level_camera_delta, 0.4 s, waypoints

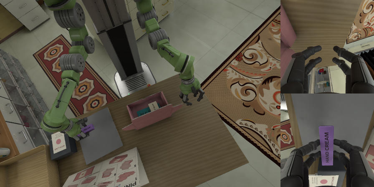R -440 808 109, 2 100 -5, 45 -5 -89, 29, tips 18 -23 146, 18 22 146, -18 22 146, -18 -23 146. L 183 764 261, 27 91 -32, 91 -14 38, 30, tips 18 23 147, 18 -23 146, -18 -23 146, -18 23 147. Base. Camera 1771, -12 92 37, 99 13 0

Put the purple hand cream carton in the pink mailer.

R554491517495454502485t500506498i500490497m500489497r500511497 L500500499t500500500i500500500m500500500r500500500 B500500500
